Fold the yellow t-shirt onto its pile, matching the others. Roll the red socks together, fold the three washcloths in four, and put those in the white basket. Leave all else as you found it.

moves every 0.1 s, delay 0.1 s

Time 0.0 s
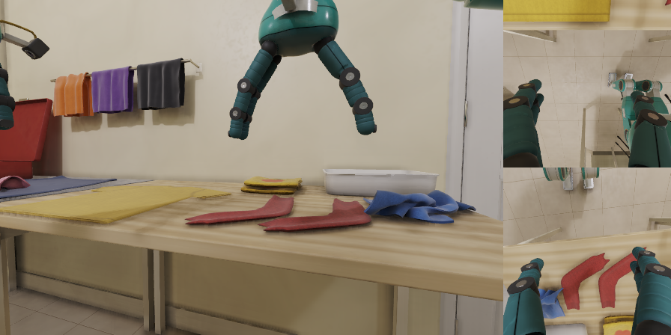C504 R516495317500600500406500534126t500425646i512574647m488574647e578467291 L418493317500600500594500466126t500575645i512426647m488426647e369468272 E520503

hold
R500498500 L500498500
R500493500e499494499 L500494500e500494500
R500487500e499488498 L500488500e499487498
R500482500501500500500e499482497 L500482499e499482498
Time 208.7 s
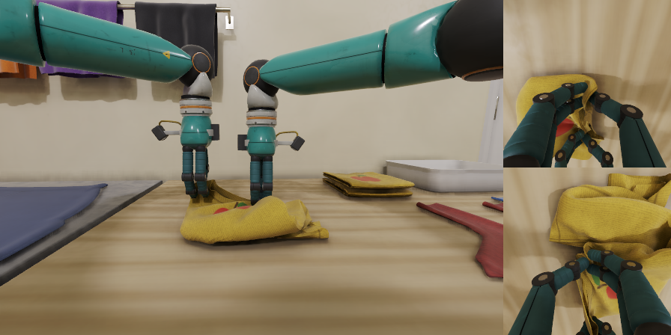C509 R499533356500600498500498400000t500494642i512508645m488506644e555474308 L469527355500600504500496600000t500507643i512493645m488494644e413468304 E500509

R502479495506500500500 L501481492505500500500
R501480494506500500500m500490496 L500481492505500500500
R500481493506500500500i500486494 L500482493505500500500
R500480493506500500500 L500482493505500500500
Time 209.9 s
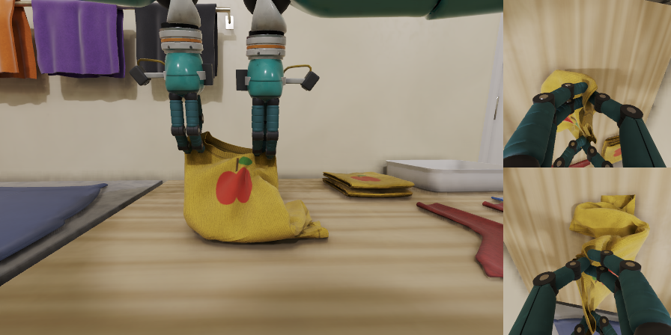C509 R500507348500596528500528404000t500495643i512508646m488501643e569459305 L469504347500595530500470595000t500507643i512493645m488494644e402455298 E500509

R500481494507500500500 L500483495506500500500
R500481494507500500500 L500483495506500500500
R500481494507500500500m500493496 L500484495506500500500
R501482494507500500500 L500484495506500500500
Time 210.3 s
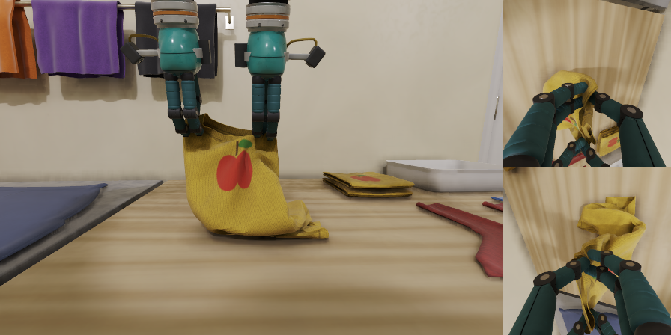C509 R500498345500593538500538407000t500496643i512508646m488501643e572455304 L469496345500592539500461592000t500507643i512493645m488494643e400451296 E500509

R501482495506501500500i500484493 L500484495506500500500
R500483495506501500500 L500484496506500500500
R499485495506500500500m500493497 L500486496506500500500
R500488496505500500500 L500489496505500500500
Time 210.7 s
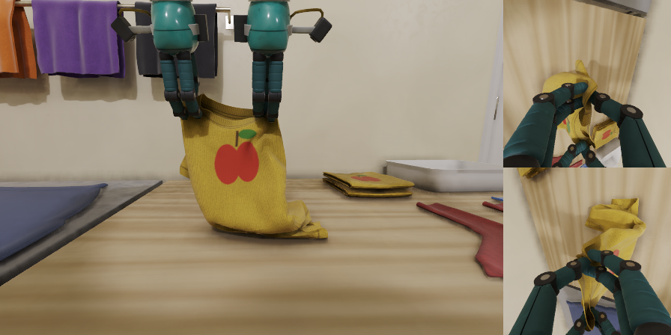C509 R500491343500588547499547412000t500496643i512508646m488499642e573451303 L469489343500588547500453588000t500507643i512493645m488494643e398448294 E500509

R500490498504500500500 L500491498503500500500
R500493499 L500494499502500501500
R500496499501500500500t500515492 L500496499
R500498499501500500500 L500499499501500500500
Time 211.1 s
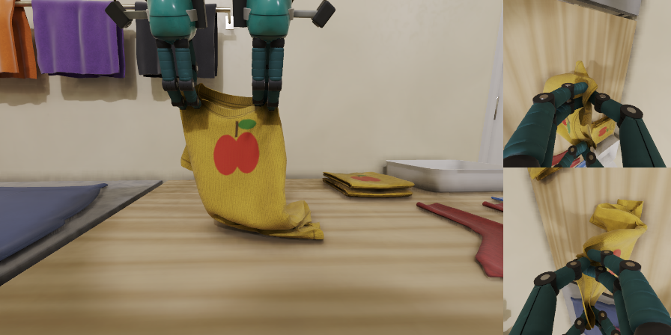C509 R500487342500586551499551414000t500496643i512508646m488499642e573449302 L469486342500586552500448586000t500507643i512493645m488494643e398446293 E500509

hold
Rm500494497
hold
hold
hold
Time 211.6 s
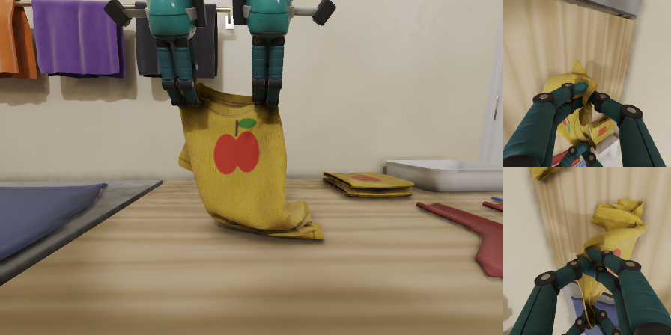C509 R500486342499585552499552415000t500496643i512509646m488499642e574448302 L469486342500585552500448585000t500507643i512493645m488494643e398446293 E500509

hold
hold
hold
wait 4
R502498500501500500500 L502498500
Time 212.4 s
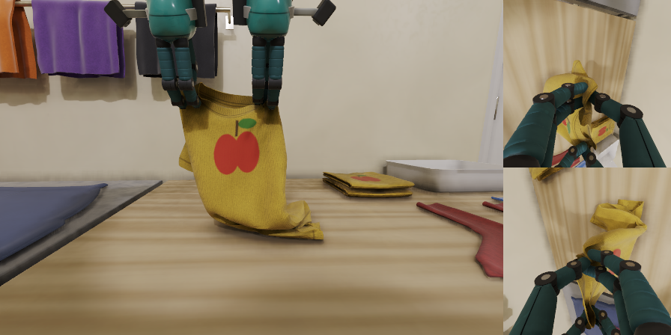C509 R500486342500586552499552414000t500496643i512509646m488499642e574448302 L469486342500585552500448585000t500507643i512493645m488494643e398446293 E500509

R505496500 L504495499501500500500
R509492499503500499500 L508492499503500500500
R511489498504500499500 L511489498504500500500
R513486498505500500500e513490493 L513486497505500500500e511488501
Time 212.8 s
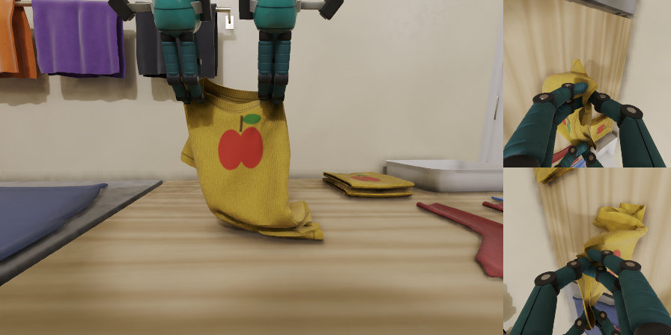C509 R503484342500584555500555416000t500496643i512509646m488499642e575448302 L472483342500584554500446584000t500507643i512493645m488494643e399445294 E500509

R513484498505500500500 L514484497506499500500e513488502
R513483498505500500500 L513484498506500500500e511491502
R511483498506500500500 L511484498505500500500
R507482499506500499500 L507483499505500500500
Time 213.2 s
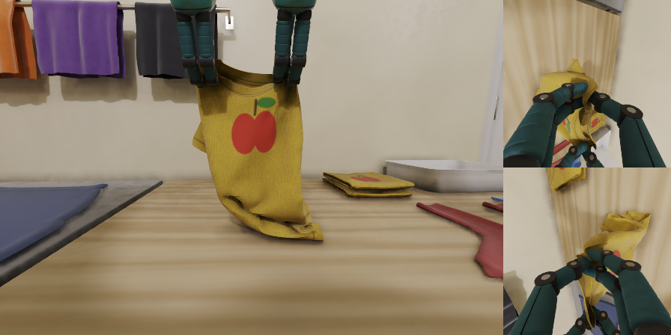C508 R514477340501578562499562422000t500496643i512509646m488499642e587444296 L484476341500578562501438578000t500507643i512493645m488494643e410441295 E500509

R504482499505500499500 L504483499506500500500
R502482499505500500500 L502482499506500500500
R501481499506500500500 L501481499506500500500
R500481499506500500500 L500481499506500500500
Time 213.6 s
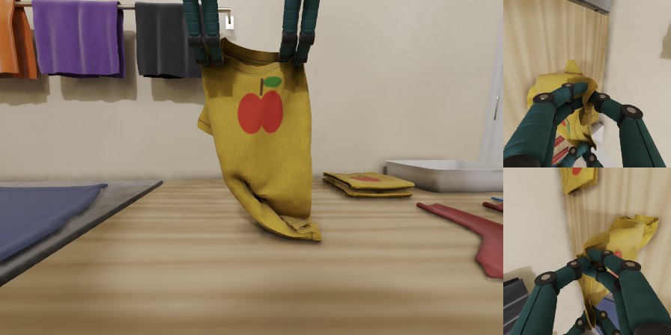C508 R516469340501573568499568427000t500496643i512509646m488499642e588441294 L485468340500573569500431573000t500507643i512493645m488494643e411438294 E500509

R500481499506500500500 L500481499506500500500
R500481500506500500500 L500481500506500500500
R500481500506500500500 L500481500506500500500
R500482499506500500500 L500482500505500500500
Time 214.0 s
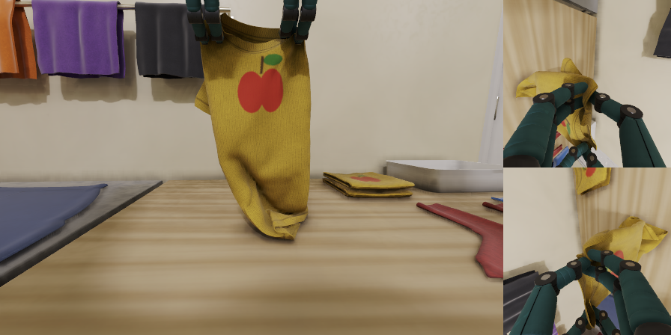C508 R516461340501567574500574433000t500496643i512509646m488499642e588438293 L485461340501567574500426567000t500507643i512493645m488494643e411436293 E500509

R500484499505500500500 L499485500504500500500
R500489500503500500500 L499489500503500500500
R500493500502500500500 L500493500502500500500
L500496500
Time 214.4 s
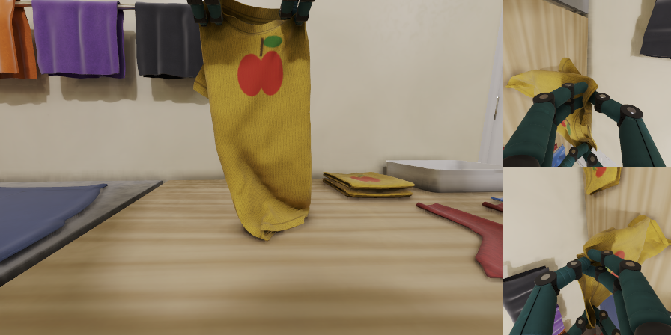C508 R516455340501563578500578437000t500496643i512509646m488499642e588436292 L485455340501563578500422563000t500507643i512493645m488494643e411433292 E500509

hold
hold
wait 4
R500496500 L500496499501500500500
R500488499e498495501 L500488499e502498503
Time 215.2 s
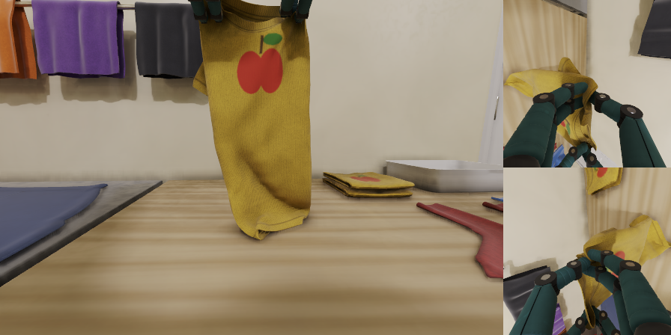C508 R516455340501562578500578438000t500496643i512509646m488499642e588436292 L485454340501563578500422563000t500507643i512493645m488494643e411433292 E500509

R500479498501500500500e498488500 L500480498501500500500e503494504
R500473498e498481497 L500474498e504487501
R500470498501500500500e497480496 L500471498501500500500e504485499
R500473498e498480495 L500473499e504484498
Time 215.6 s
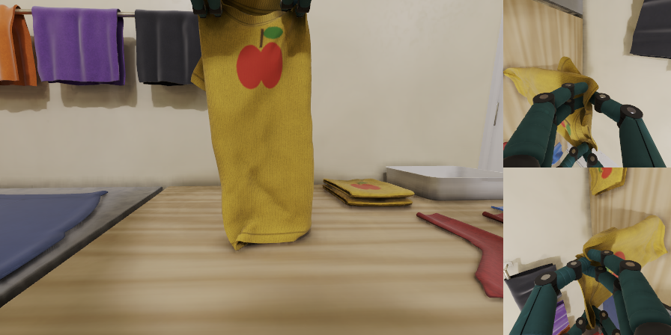C509 R515450340499561579501579439000t500496643i512509646m488499642e587434294 L484450340499561579499421561000t500507643i512493645m488494643e412434292 E500509

R500476499e499479494 L500476499e503481496
R500476500501500500500e499477492 L500476499e502479493
R500479499e500478491 L500478499501500500500e502479491
R500480499e500478490 L500480499e502480490
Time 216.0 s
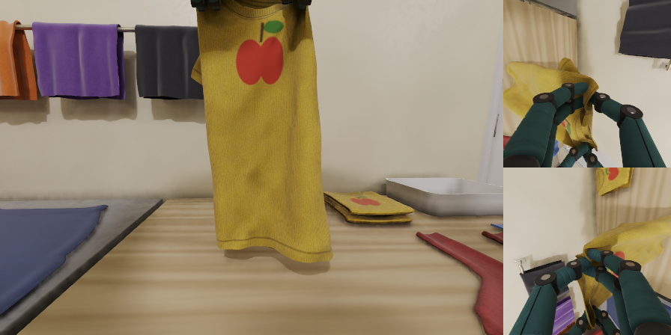C509 R514448337500560580500580440000t500496643i512509646m488499642e585434287 L483448337500560580500420560000t500507643i512493645m488494643e412435287 E500509

R500480500e499479488 L500481500e501482490
R500484501499500500500e499482488 L500484501e502485489
R500491503e499486487 L500491503499500500500e502488488
R500500505498500500500e499493489 L500500505498500500500e502495491
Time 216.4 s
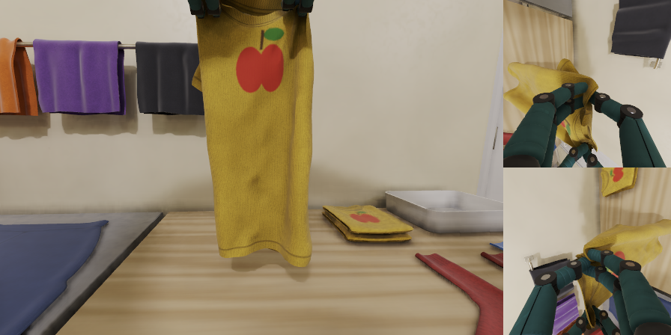C509 R517452336500560580500580440000t500496643i512509646m488499642e588439283 L486452336499560580499420560000t500507643i512493645m488494643e416441282 E500509

R500507505e499501497 L500507505498500500500e501504497
hold
hold
hold
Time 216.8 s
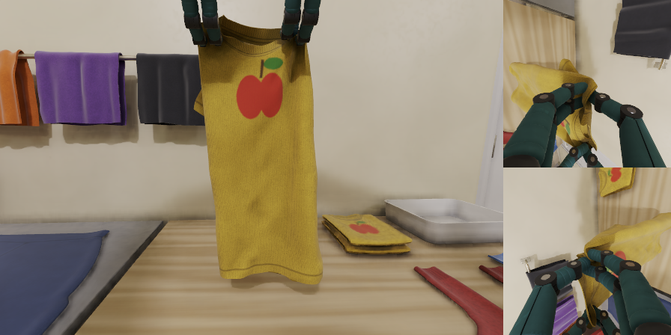C508 R515463337501562578500578438000t500496643i512509646m488499642e586446279 L485463337500562578500422562000t500507643i512493645m488494643e415449280 E500509

L500496497500500500500
R500498498500500500500
R500499500
hold
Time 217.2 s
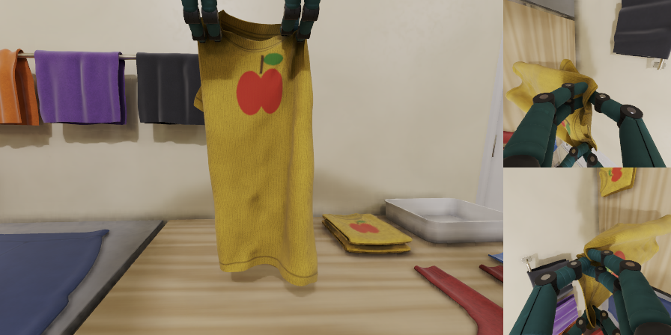C508 R515461336500562578500578438000t500496643i512509646m488499642e586446278 L485461336500562578499422562000t500507643i512493645m488494643e415448279 E500509

hold
hold
hold
hold
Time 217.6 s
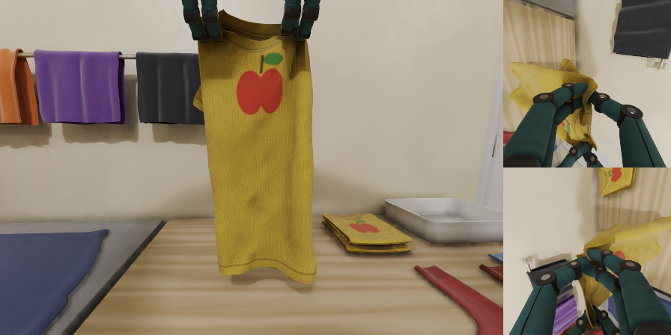C508 R513463339500562578500578438000t500496643i512509646m488499642e584447281 L483463338499562578499422562000t500507643i512493645m488494643e413450281 E500509

hold
hold
hold
hold
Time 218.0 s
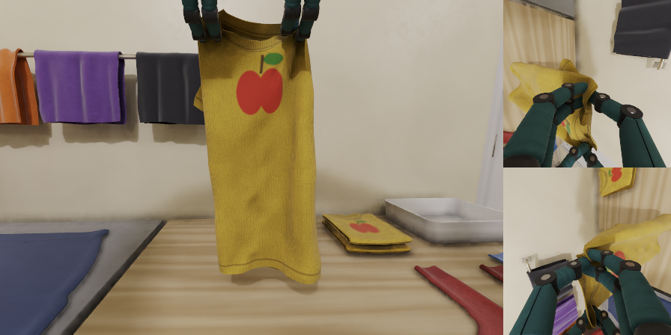C508 R513463339500562578500578438000t500496643i512509646m488499642e584447281 L483463338499562578499422562000t500507643i512493645m488494643e413450281 E500509

hold
hold
hold
hold
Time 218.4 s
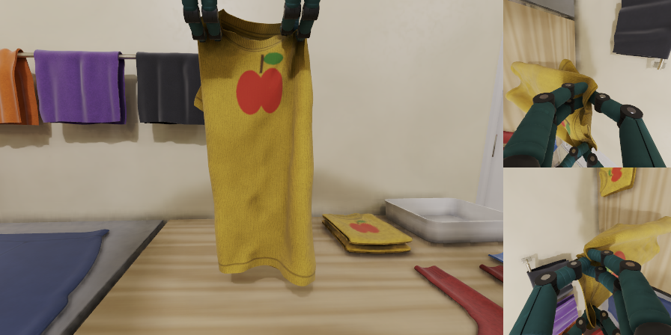C508 R513463339500562578500578438000t500496643i512509646m488499642e584447281 L483462338499562578499422562000t500507643i512493645m488494643e413450281 E500509

hold
hold
hold
hold
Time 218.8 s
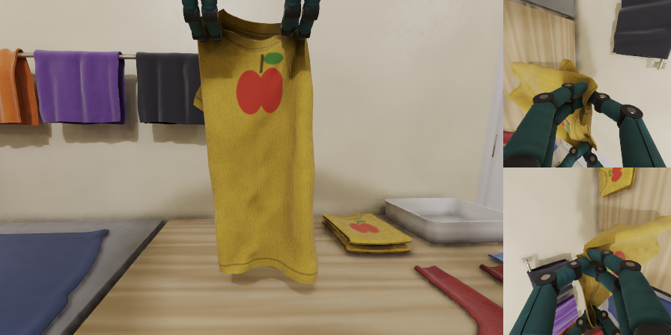C508 R513463339500562578500578438000t500496643i512509646m488499642e584447281 L483462338499562578499422562000t500507643i512493645m488494643e413450281 E500509

hold
hold
hold
hold
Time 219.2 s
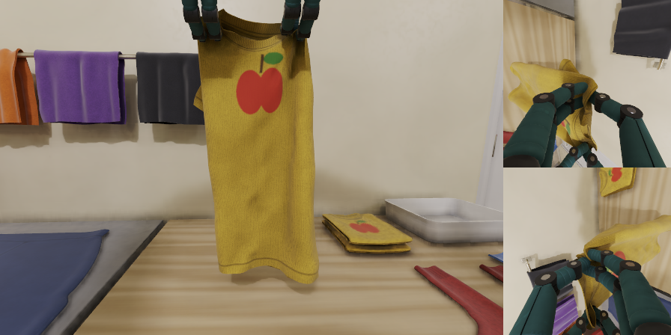C508 R513463339500562578500578438000t500496643i512509646m488499642e584447281 L483462338499562578499422562000t500507643i512493645m488494643e413450281 E500509

hold
hold
hold
hold
hold
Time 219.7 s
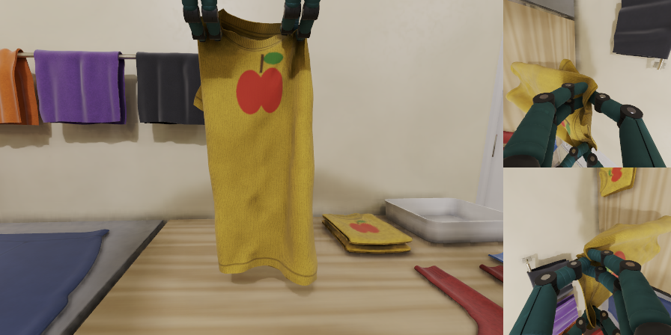C508 R513463339500562578500578438000t500496643i512509646m488499642e584447281 L483462338499562578499422562000t500507643i512493645m488494643e413450281 E500509

B501498500
B503495501
B504491501
B505488501
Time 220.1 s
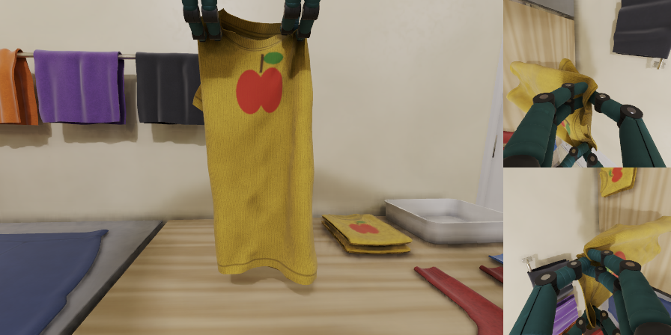C508 R514462339500562579501579438000t500496643i512509646m488499642e585447281 L483462339499562578499422562000t500507643i512493645m488494643e414450281 E500509

B506484501
B508481502
B509479503
B510476503
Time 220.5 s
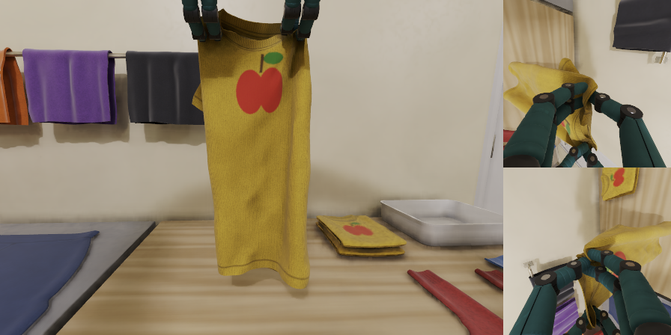C509 R517462338500562579501579438000t500496643i512509646m488499642e587447280 L486462338499562578499422562000t500507643i512493645m488494643e416449280 E500509

B512473503
B513471503
B513468503
B514466504
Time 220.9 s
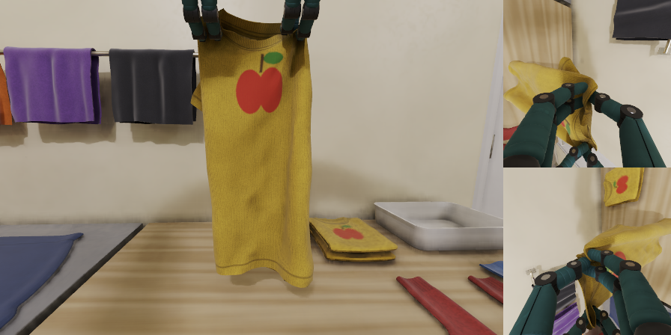C508 R517460337500562578500578438000t500496643i512509646m488499642e586444279 L487460337500562578499422562000t500507643i512493645m488494643e415447279 E500509

B515465504
B515464504
B516463504
B516463504
